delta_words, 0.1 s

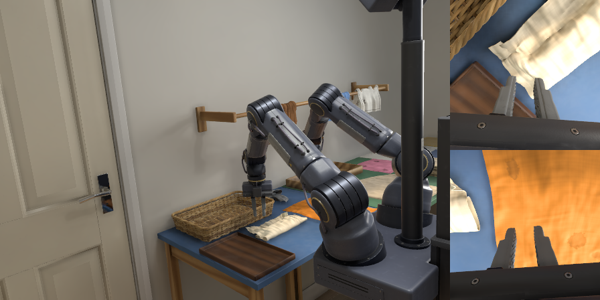R 332 523 1580, 0 100 0, 74 0 67, 22. L 83 540 1403, 0 100 0, 99 0 -11, 22. Base. Camera 631, -2 20 98, 100 9 0

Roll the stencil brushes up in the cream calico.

R right 0 L right 13 down 1 away 3 cw 8 open 40 B500500500
